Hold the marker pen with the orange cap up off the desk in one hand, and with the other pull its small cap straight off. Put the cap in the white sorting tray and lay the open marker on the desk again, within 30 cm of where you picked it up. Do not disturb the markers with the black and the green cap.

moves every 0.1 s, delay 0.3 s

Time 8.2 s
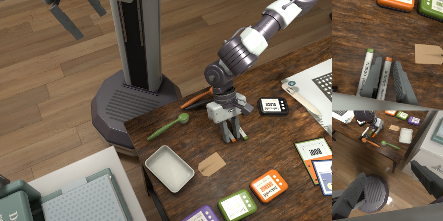C558 R454623393554578468463488408104e355566409 L554698344524582448409500459026e586608407

hold
hold
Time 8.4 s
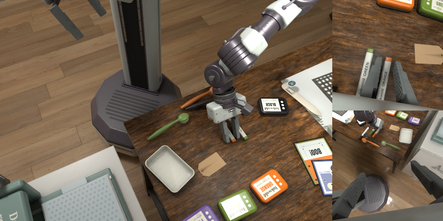C558 R454623393554578468463488408104e355566409 L554698344524582448409500459026e586608407

hold
hold
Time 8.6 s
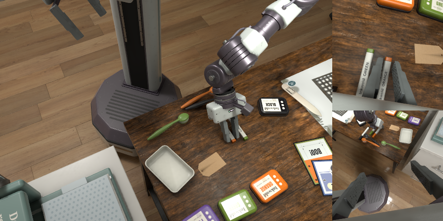C558 R454623393554578468463488408104e355566409 L554698344524582448409500459014e586608407

hold
hold
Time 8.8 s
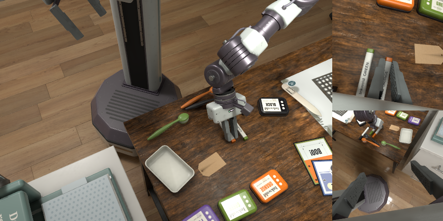C558 R454623393554578468463488408104e355566409 L554698344524582448409500459013e586608407

hold
R504503495502502498460 L500486501
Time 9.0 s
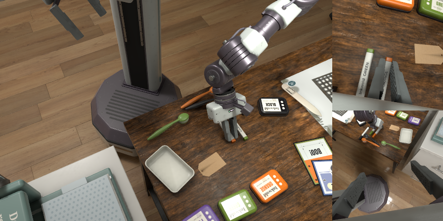C558 R454623393554578468463488408104e355566409 L554698344524582448409500459013e586608407

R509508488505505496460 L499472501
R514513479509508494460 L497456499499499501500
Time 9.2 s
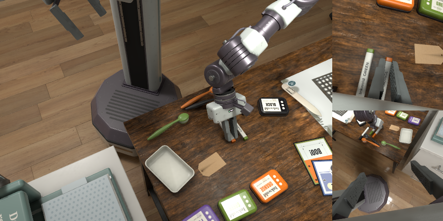C558 R454623393554577468463488408104e355566409 L554698344524582448409500459013e586608407

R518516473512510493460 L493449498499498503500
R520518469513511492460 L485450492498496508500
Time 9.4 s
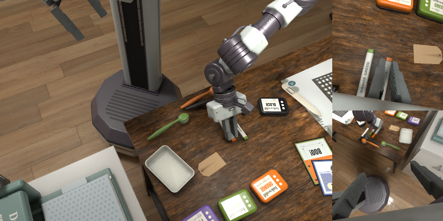C558 R455625390555577469460492409095e356568407 L554693344523582448409500459013e587605407

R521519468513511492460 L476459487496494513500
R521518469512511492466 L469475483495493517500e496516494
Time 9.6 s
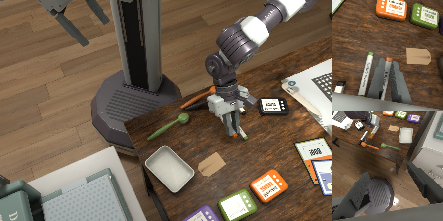C558 R459628385557577471454501411077e358574404 L552683344522582447409497458014e587601407

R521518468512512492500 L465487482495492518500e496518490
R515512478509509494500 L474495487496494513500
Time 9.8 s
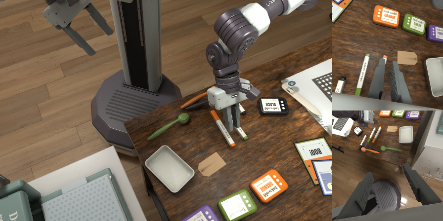C558 R463632378559577474448512416059e361580400 L548674341517582446412489455007e586602406

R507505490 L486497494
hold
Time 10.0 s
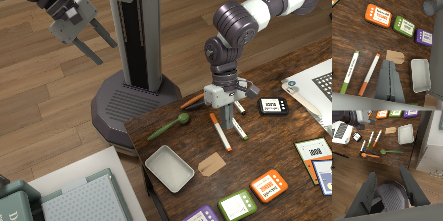C558 R469637370561575477441524423037e364586397 L540671336508582444418474450000e585605405

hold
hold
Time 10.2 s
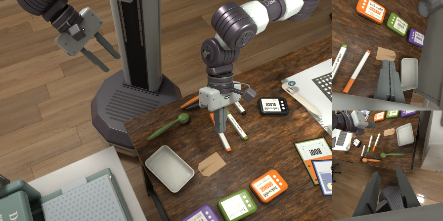C558 R469637368562575477440527425034e366588396 L538671335507582443419471449000e585607403

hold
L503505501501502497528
